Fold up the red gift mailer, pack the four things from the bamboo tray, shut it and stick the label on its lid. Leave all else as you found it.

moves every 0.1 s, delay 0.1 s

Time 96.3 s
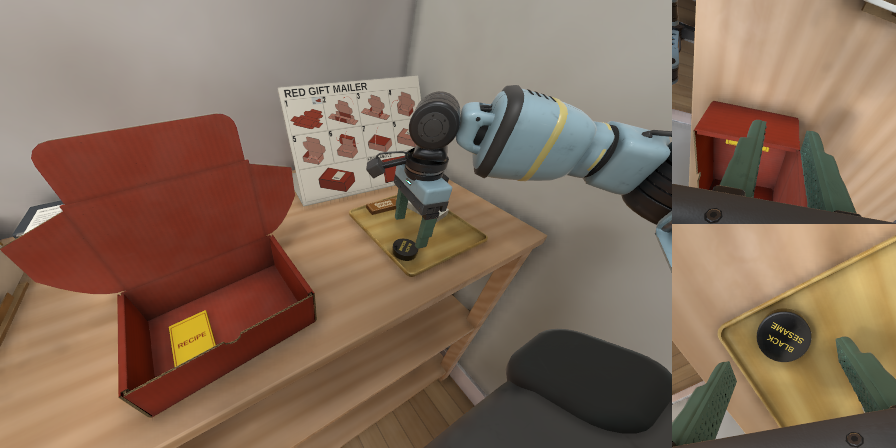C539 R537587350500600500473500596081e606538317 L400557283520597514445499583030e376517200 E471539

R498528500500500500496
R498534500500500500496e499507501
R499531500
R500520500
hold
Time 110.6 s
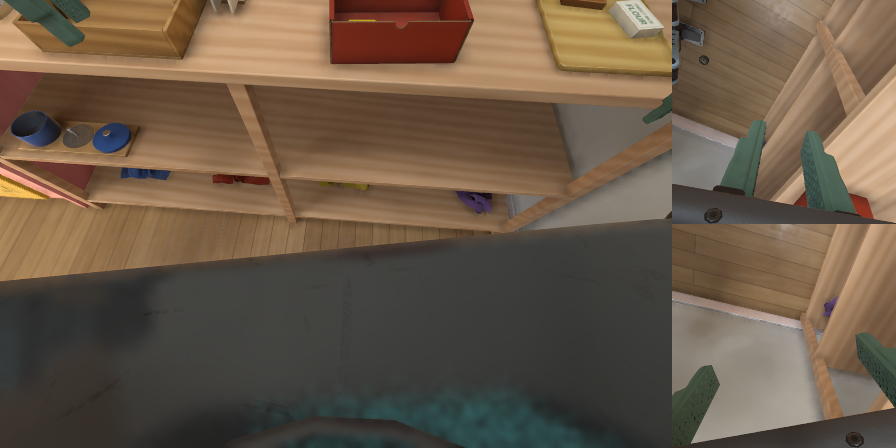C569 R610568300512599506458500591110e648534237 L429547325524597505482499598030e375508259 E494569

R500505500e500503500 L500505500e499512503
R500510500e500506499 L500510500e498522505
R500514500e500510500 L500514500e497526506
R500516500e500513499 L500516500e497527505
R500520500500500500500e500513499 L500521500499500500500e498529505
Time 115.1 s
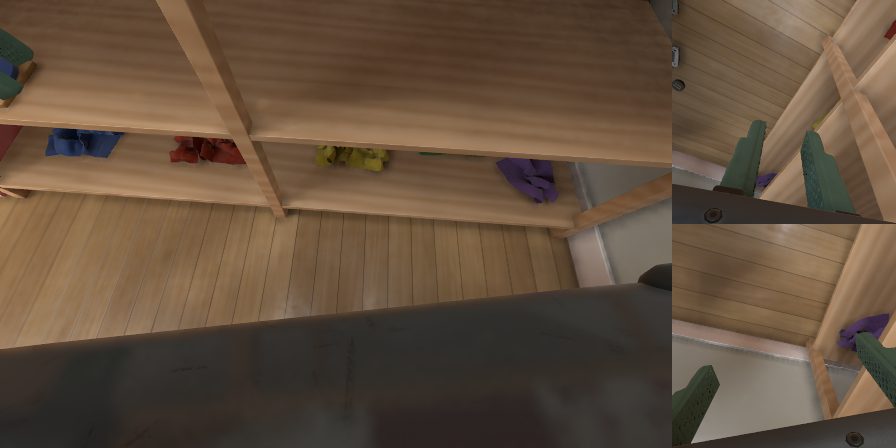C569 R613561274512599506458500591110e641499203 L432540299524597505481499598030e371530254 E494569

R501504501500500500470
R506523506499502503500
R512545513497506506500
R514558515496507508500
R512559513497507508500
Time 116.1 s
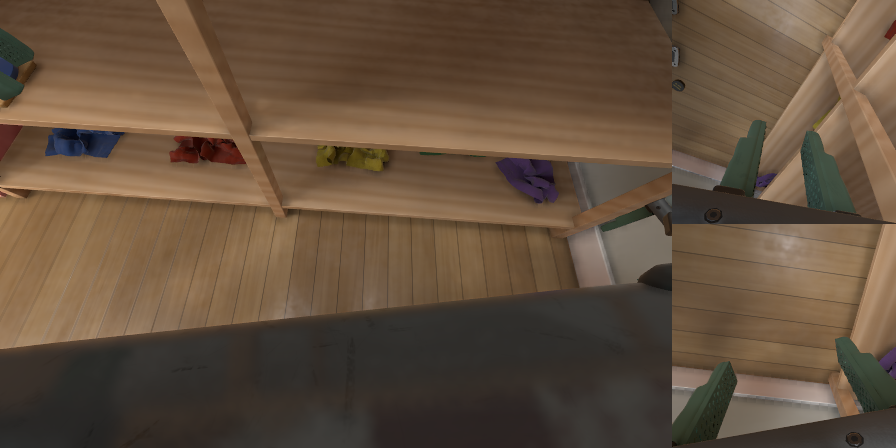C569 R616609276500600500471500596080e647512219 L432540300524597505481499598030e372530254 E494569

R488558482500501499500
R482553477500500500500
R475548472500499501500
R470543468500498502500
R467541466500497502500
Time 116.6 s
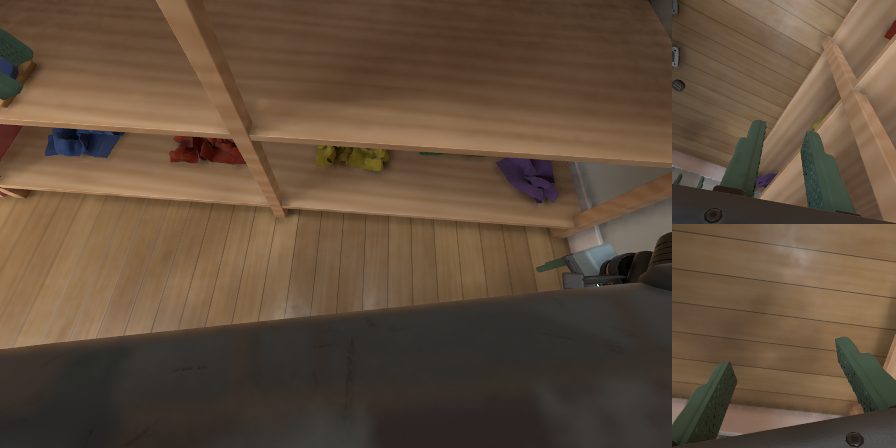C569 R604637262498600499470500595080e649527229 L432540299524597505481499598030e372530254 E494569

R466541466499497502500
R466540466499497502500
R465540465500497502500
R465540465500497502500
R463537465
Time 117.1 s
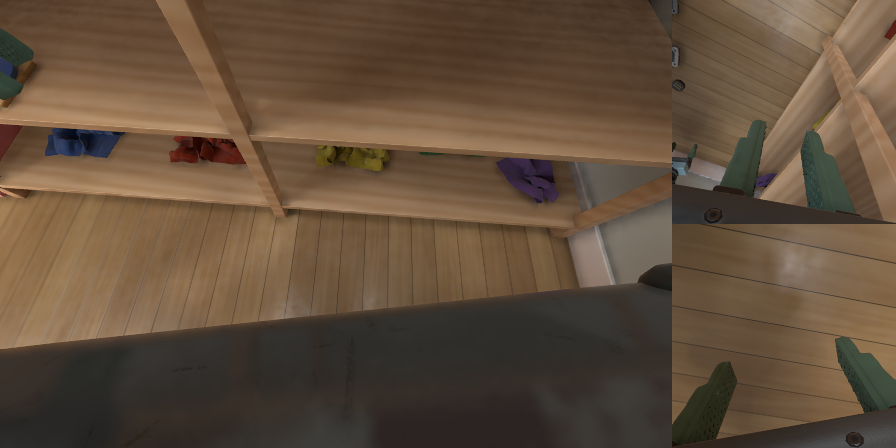C569 R587656244495600498465500594080e647546234 L432540299524597505481499598030e372530254 E494569

R461533466e480552502
R458531465
R457530465
R456529463
R458530466
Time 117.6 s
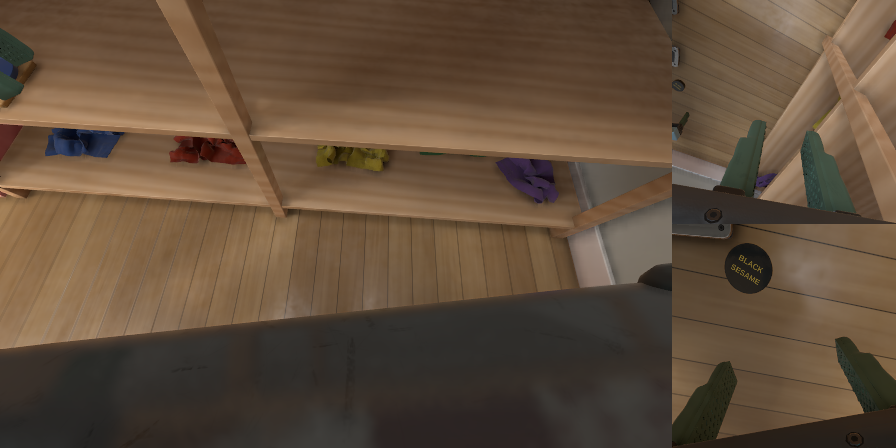C569 R565674225494600497464500593080e635574233 L432540300524597505481499598030e372530254 E494569

R467537473
R479543482e470531493
R491530492
R497512498
hold
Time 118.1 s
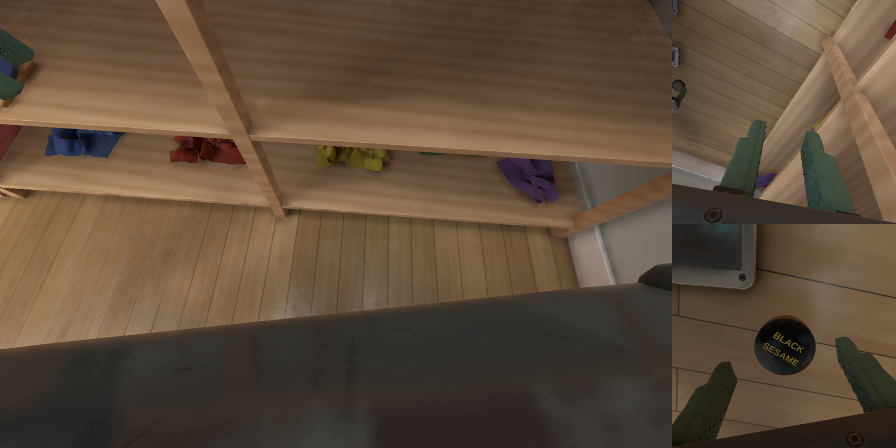C569 R553691214494600497464500593080e620593228 L432540299524597505481499598030e372530254 E494569

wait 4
R501500501
hold
hold
hold
R499503500500507500496
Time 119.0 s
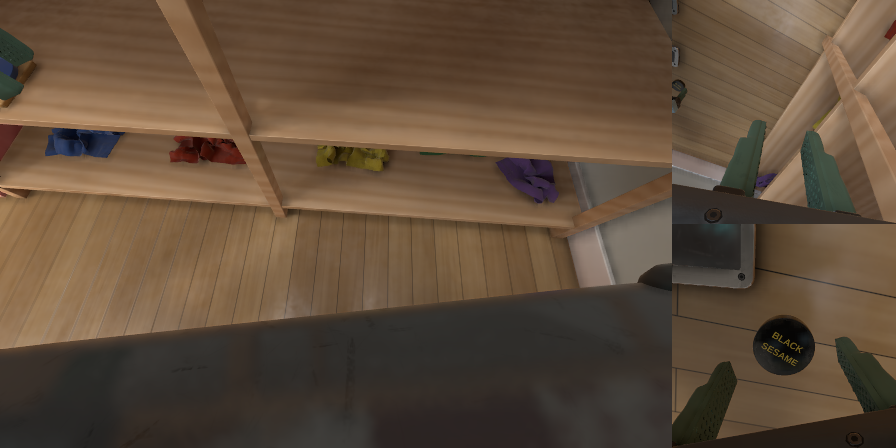C569 R553691215494600497464500593080e620593228 L432540300524597505481499598030e372530254 E494569

R497507500500514501500
R496508499500517501496
R497508500500516501500
R498509500500511500496
R499510500
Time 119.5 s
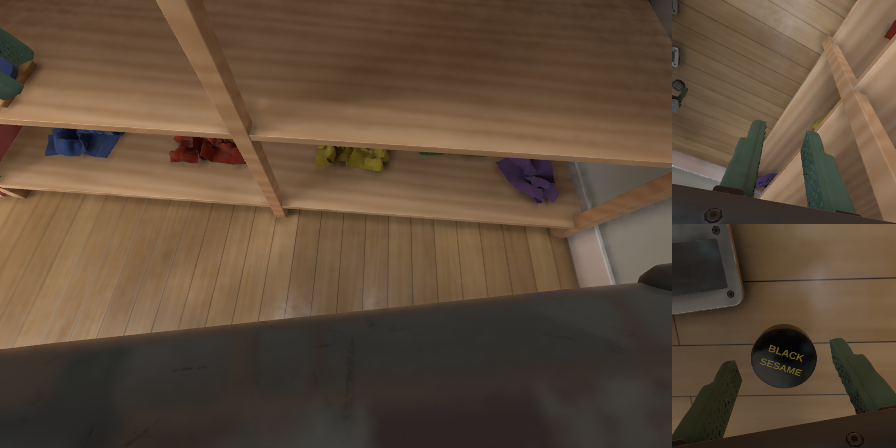C569 R551695215493600499489500599068e618595223 L432540300524597505481499598030e372530254 E494569

R500510500
R500508500
R500505499
hold
hold
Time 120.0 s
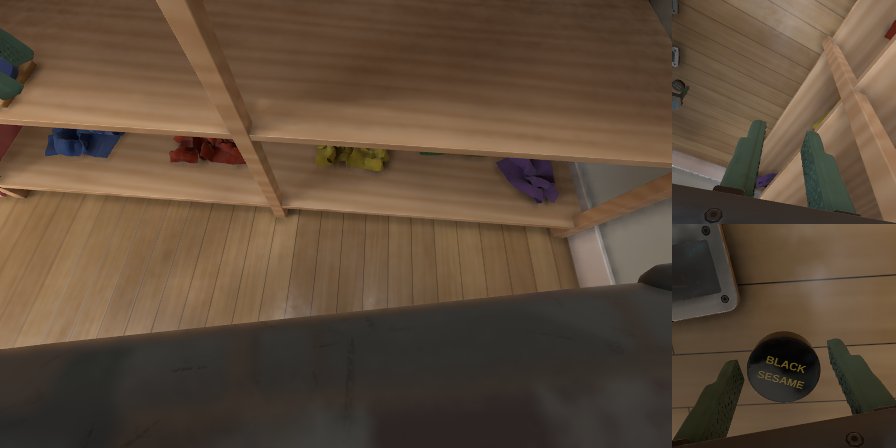C569 R551699215493600499489500599068e616596223 L432540300524597505481499598030e372530254 E494569

R500499500500500500496
hold
hold
hold
R500500500500500500496
hold
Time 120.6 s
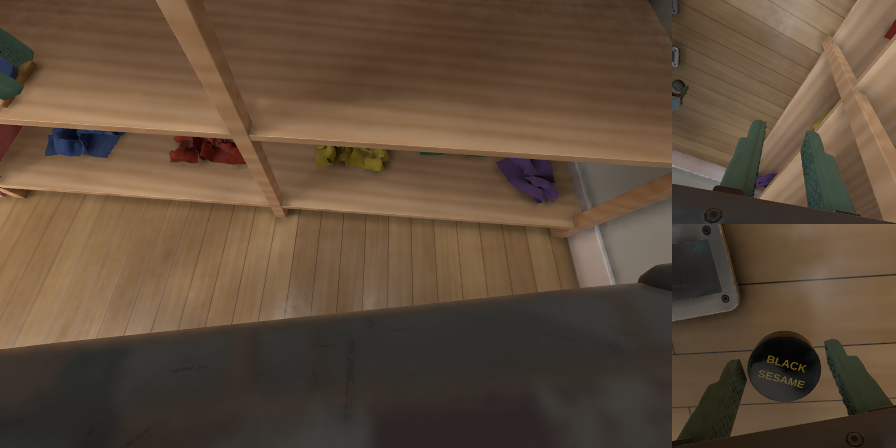C569 R551698215493600499489500599064e616596223 L432540300524597505481499598030e372530254 E494569

R500500500500500500496
hold
R500500500500500500496
hold
R500500500500500500496
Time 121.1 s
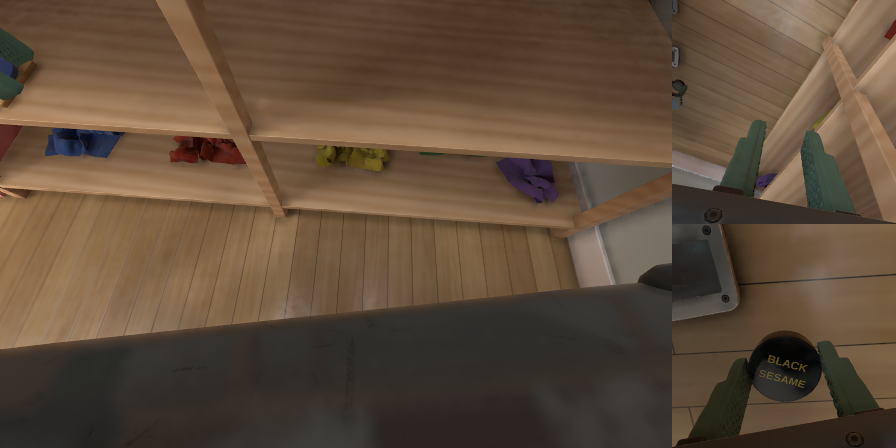C569 R551698215493600499489500599053e616596223 L432540300524597505481499598030e372530254 E494569

hold
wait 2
R513494506
R527490512500500499500
R537492516500500497500
R540497516501500497500
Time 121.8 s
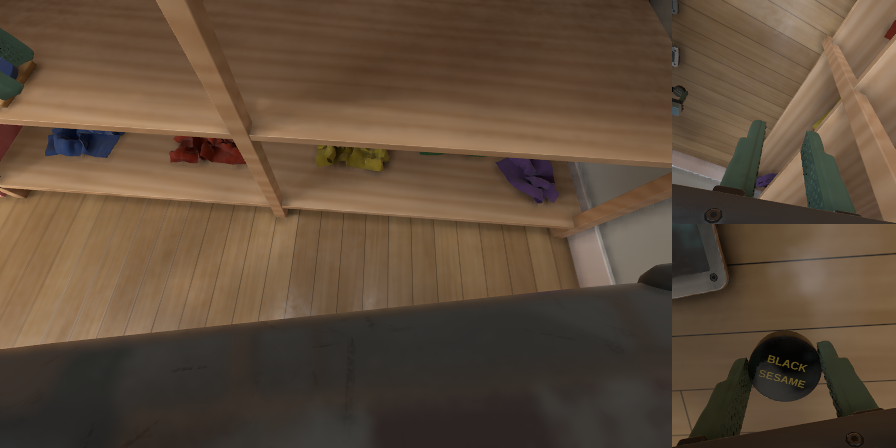C569 R559696218494600499489501599053e621593224 L432540300524597505481499598030e372530254 E494569

R542499517501500497500e519480511
R541500517500500497500
R536506515500500497500
R530514512
R518527507500500498500
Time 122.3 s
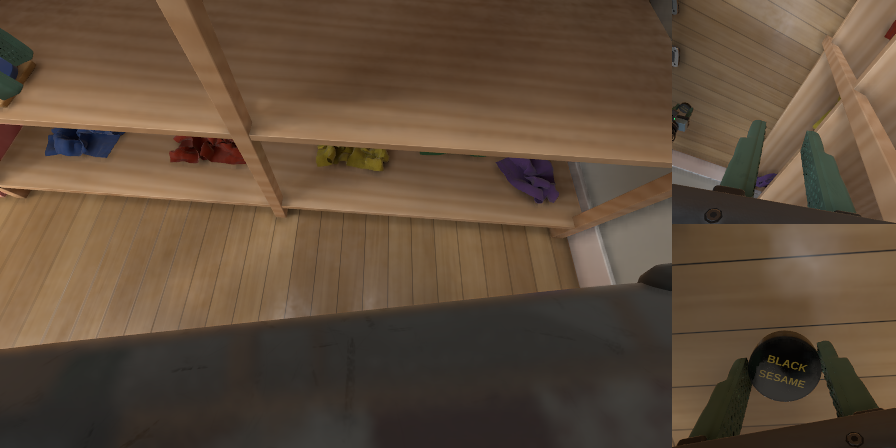C569 R581698227499600500489500599053e630583229 L432540299524597505481499598030e372530254 E494569

R508537504500500499500
R502543502
R503540501
R501524500
R501508500
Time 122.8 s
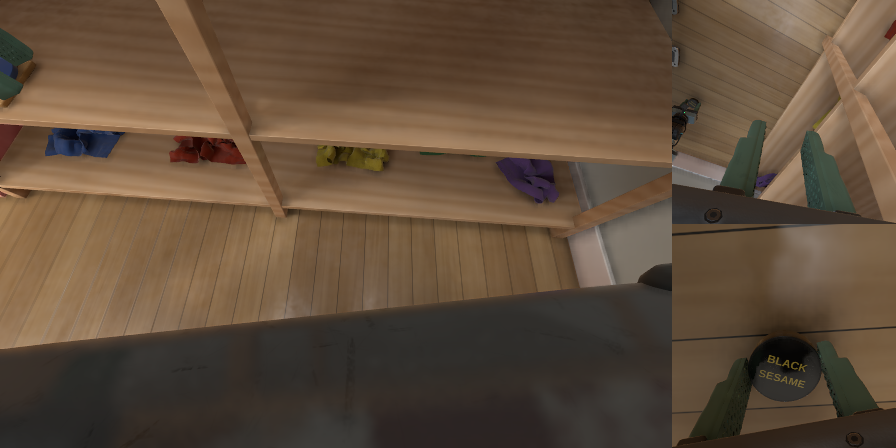C569 R583717228500600500489500599053e619594228 L432540299524597505481499598030e372530254 E494569

hold
hold
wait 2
R501477504500499500500
R501454509e530470510
R503445511500499500500e533464512
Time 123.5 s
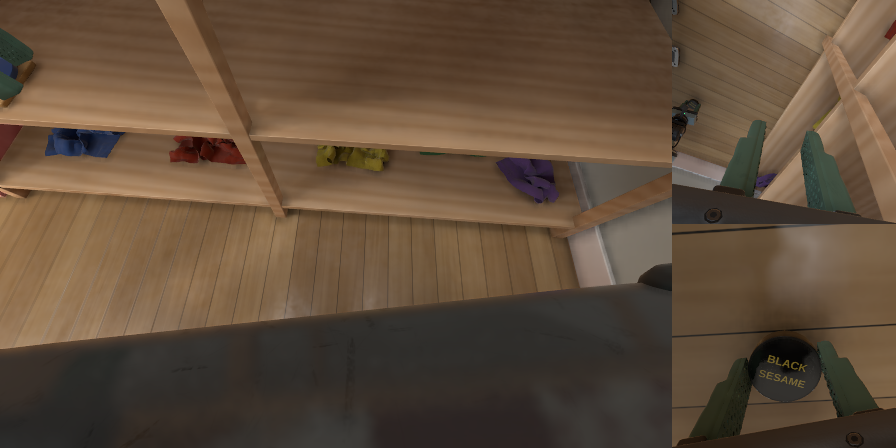C569 R584711229500600500488500599053e621592229 L432540299524597505481499598030e372530254 E494569

R502445510500498500500
R503445511500498500500
R505446513
R510449518500499500500
R516453523
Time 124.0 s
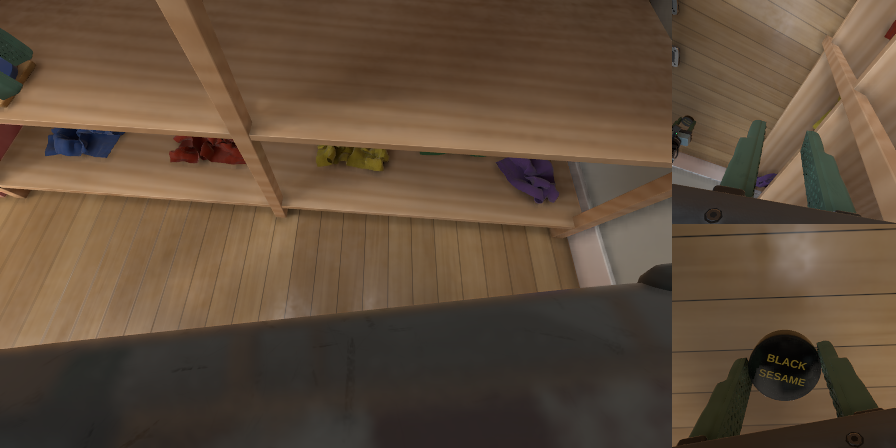C569 R586682236501600500486500599053e637572233 L432540299524597505481499598030e372530254 E494569

R519455526
R521456527
R522456528
R522457528
R522457528
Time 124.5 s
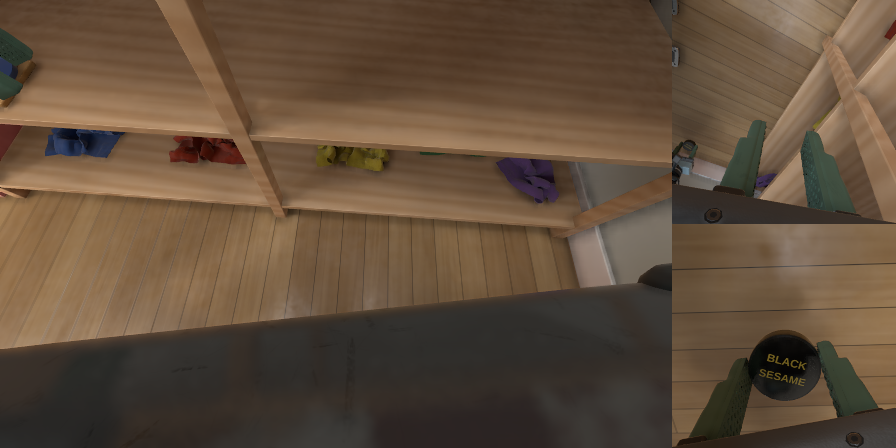C569 R597658250501600500486500599053e646549234 L432540299524597505481499598030e372530254 E494569

R522456528499500501500
R521457527
R521456527
R521456526e500469485
R519455525
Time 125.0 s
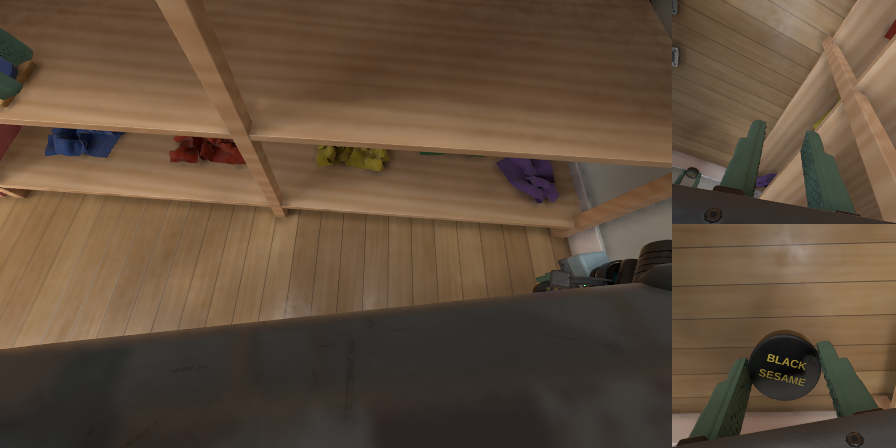C569 R610632267500600499486501599053e649523228 L432540299524597505481499598030e372530254 E494569

R515452521
R511450517500501500500
R509448515500502500500
R508447514
R508447513500501501500e495484483
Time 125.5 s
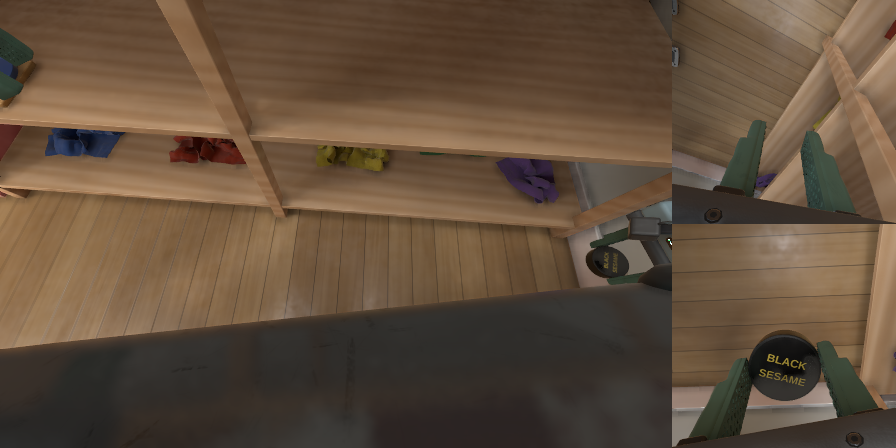C569 R616608276501600500487500599053e647511221 L432540299524597505481499598030e372530254 E494569

R507447513500501501500e496488484
R503447509500501500500e496490486
R498447504500501500500
R492447499
R489446496
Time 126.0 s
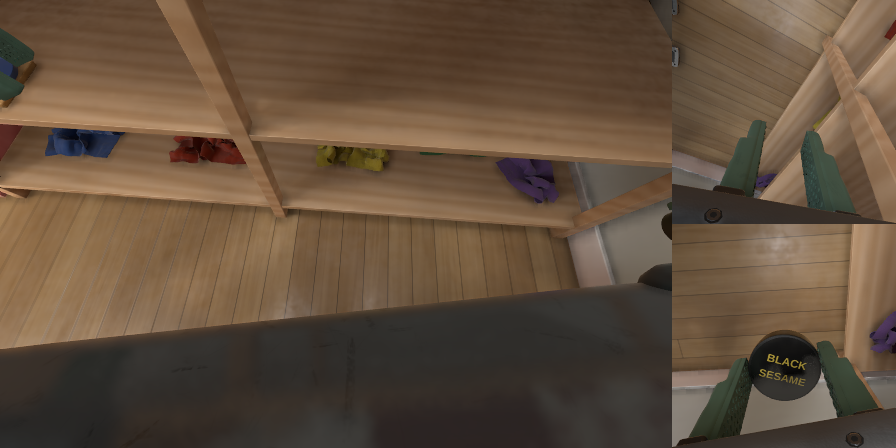C569 R617579281500600500489500599053e645504212 L432540300524597505481499598030e372530254 E494569

R487446494
R487451494e498497495
R492470496
R498490499
R500500500
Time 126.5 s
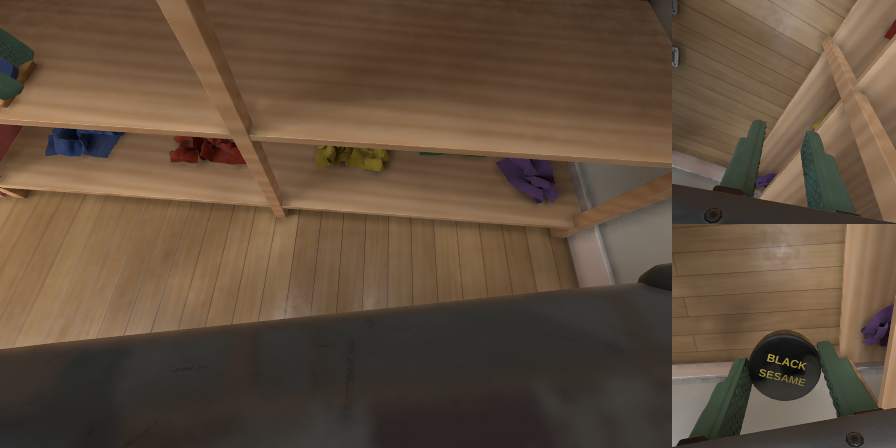C569 R612556278500600500489500599053e643500207 L432540300524597505481499598030e372530254 E494569

hold
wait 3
R500501500
hold
hold
hold
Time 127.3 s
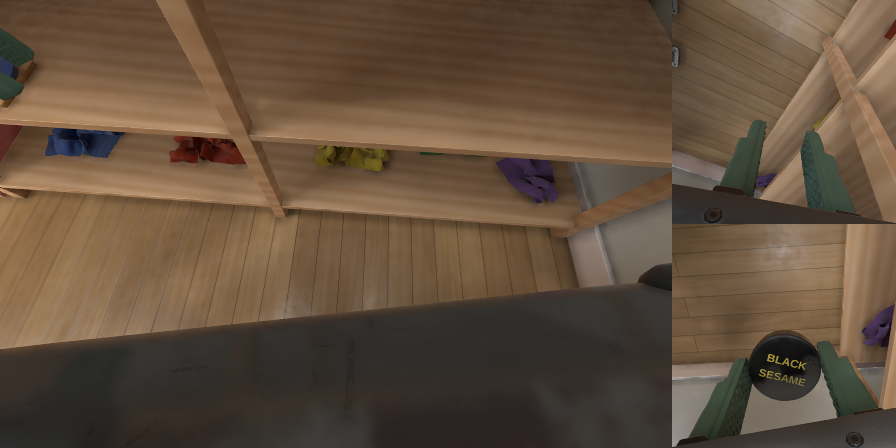C569 R612557278500600500489500599053e643500207 L432540300524597505481499598030e372530254 E494569

R500499500 L500499500
R500496500e500496500 L500496500e502500501
R500492500e500490500 L500492499e503498502
R500487500e500486500 L500488499e503493501
R500484500e500483500 L500484499e504488500
R500480500e501481499 L500479499e504484500
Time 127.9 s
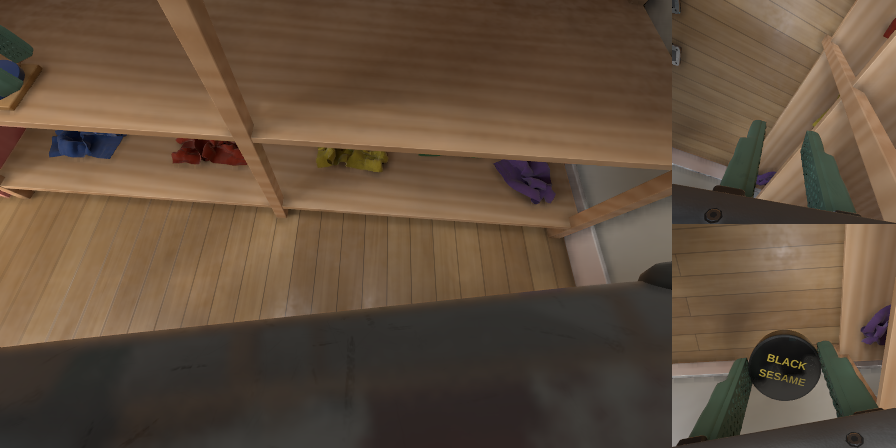C569 R612556280500600500489500599053e643500209 L432540301523597505481499598030e373532256 E494569

R500476499e501480499 L500475500e505482501
R500475499e502481499 L500475500e505481500
R500477500e503481500 L500477500e504480499
R500479501e503482501 L500479500e503480497
R500481500e503483500 L500481500501500500500e503481496
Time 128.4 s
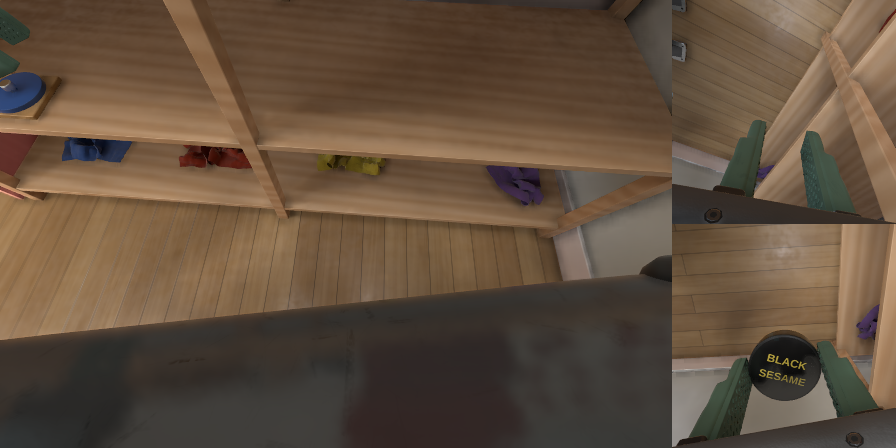C569 R611555283500600500489500599053e643502212 L432538304524597505481499598030e375534260 E494569

R500481500501500500500e503483500 L500481500e503481496
R500479500e503481500 L500479500e503479496
R500478500e503481501 L500478500e503478496
R500480500e503482502 L500480500e503478496
R500481500e503482502 L501481500e503479496
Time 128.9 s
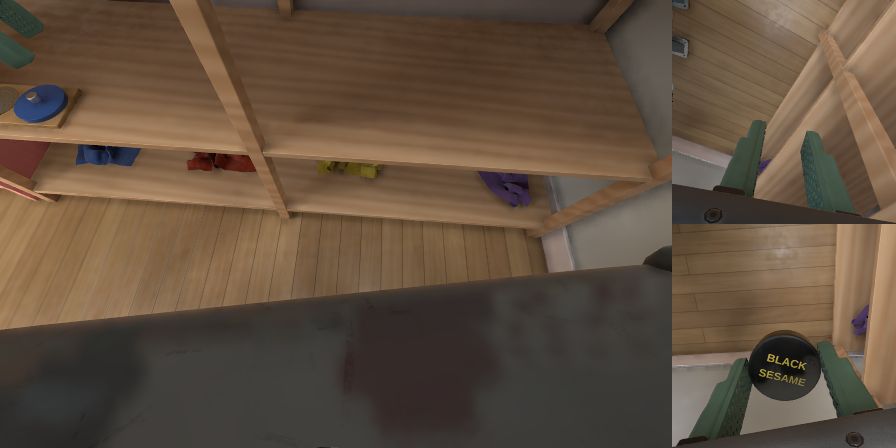C569 R611557288500600501489499599053e645505218 L431541309524597506481498598030e376535263 E494569

R500479500e503482502 L500480500e503478496
R500478500e503482502 L500478500e503477496
R500478501e503482502 L500477500e503476496
R501479501e502482502 L500478500e503477496
R500479500e502483502 L500479500e503478497
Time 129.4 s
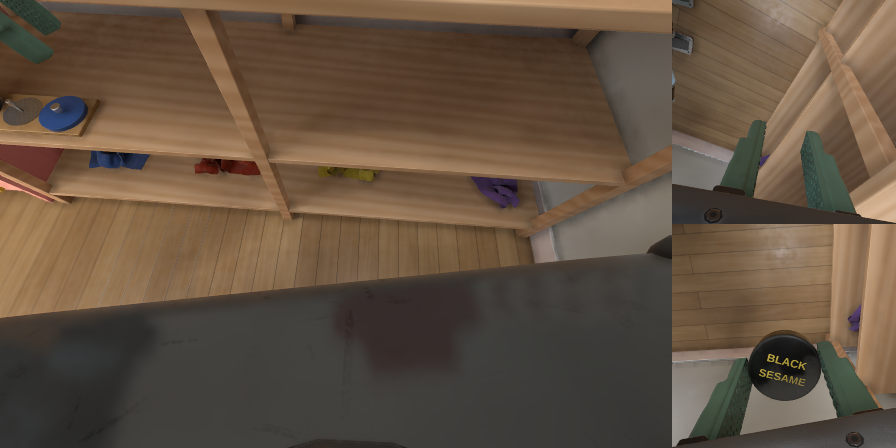C569 R610560293500600501489499599053e645509223 L431543313524597506481498598030e377538265 E494569

R500479500e502484502 L500481501e503479497
R500478500e502484502 L500479501e502478497
R500481500e502485502 L500481500e502479497
R500480500e502485502 L500480500e502479497
R500478500e502485503 L500478500e503478498
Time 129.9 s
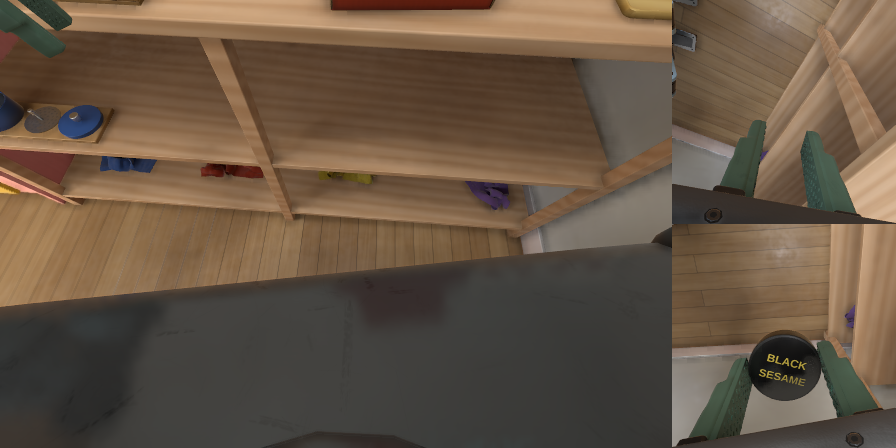C569 R610561297500600501489499599053e646513228 L430544318524597506481499598030e378539268 E494569

R500477500e502484503 L500477501e503477498
R500478500e501485503 L500478501e503477498
R500478501e501485503 L500478500e502478498
R500479501e501486503 L500480500e502479498
R500479500499500500500e501486503 L500479500e502479499
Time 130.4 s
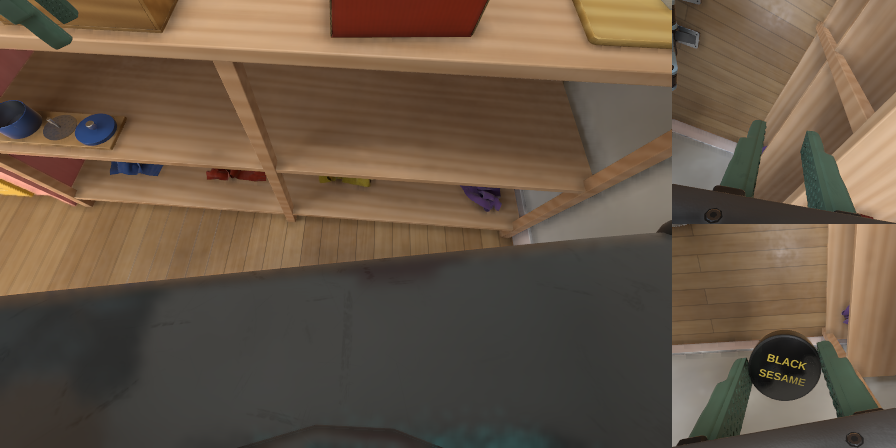C569 R610562301500600501489499599053e647517234 L430545322524597506481499598030e379538270 E494569

R500480500e501487503 L500480500e502480499
R500481500e501488502 L500482500e502481499
R500482500e501489502 L500483501e502482499
R500485500e501488501 L500485500499500500500e502484498
R500489500e501488501 L499489500e501487498
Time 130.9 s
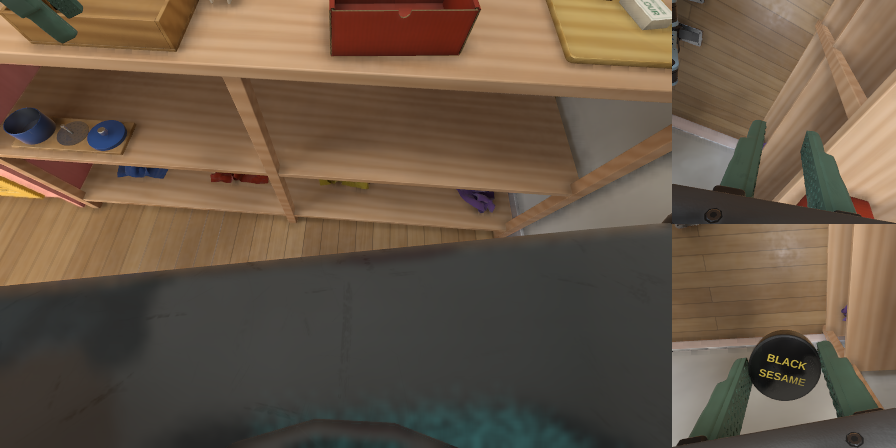C569 R609562304500600500489500599053e647521238 L430546325524597505482499598030e380539273 E494569

R500494500e500493500 L499495501e500493498
Re500498500
hold
hold
hold
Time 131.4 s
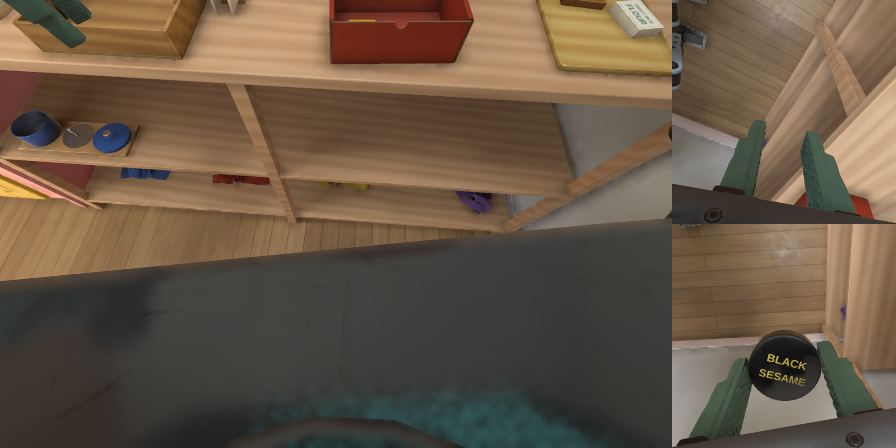C569 R609564304500600500489500599053e647522238 L429548326524597505481500598030e380540273 E494569

B501500500
B508498497
B519495492
B531491487
B542487483
B551485480
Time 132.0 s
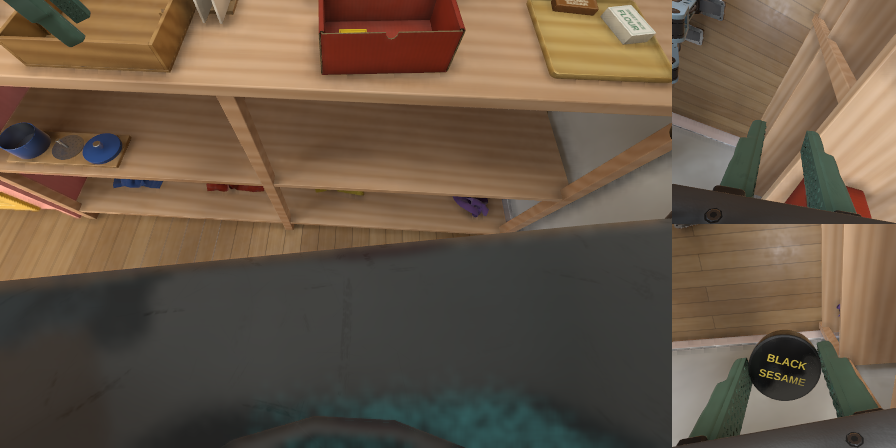C569 R609563304501600500489500599053e647522239 L429547326524597505482499598030e380540273 E494569

L501500501 B558483477
R500501501499500500500 B561482476
B562482476
B559482476
R500499499 B555483477
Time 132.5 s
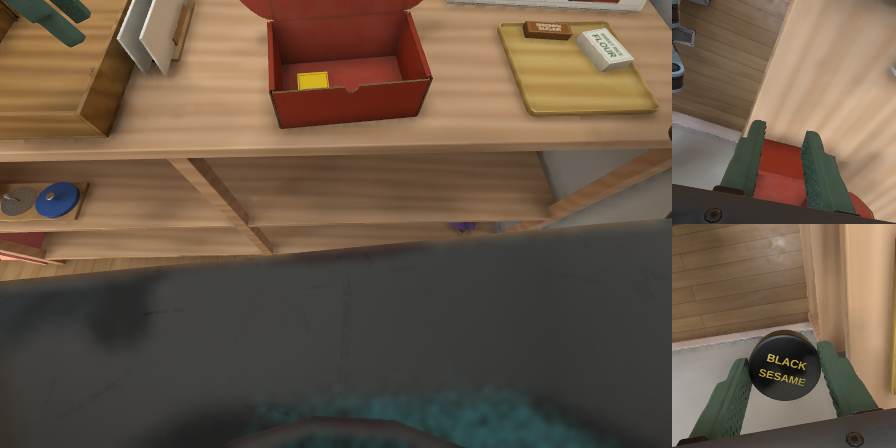C569 R609564304500600499489501599053e647523238 L429547325524597505482500598030e380539272 E494569

B548486480
B538489485
B528492489
B515496494
hold
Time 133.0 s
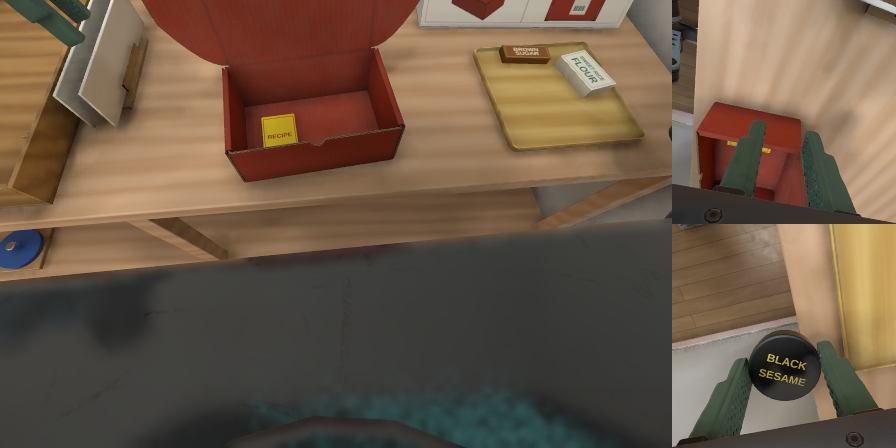C569 R609564304500600499489501599053e647523238 L429547325523597505481500598030e380539272 E494569

hold
hold
hold
hold
hold
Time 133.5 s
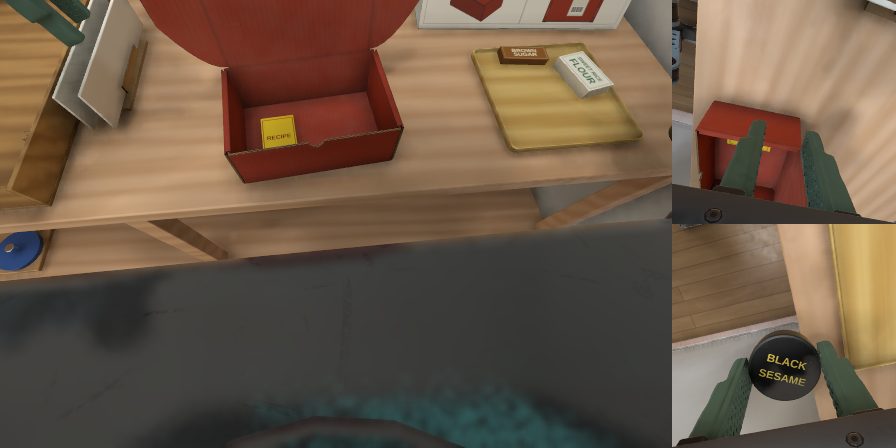C569 R609564304500600499489501599053e647523239 L429547325524597505481500598030e380539273 E494569

hold
E499498
E495483
E487455
E478424
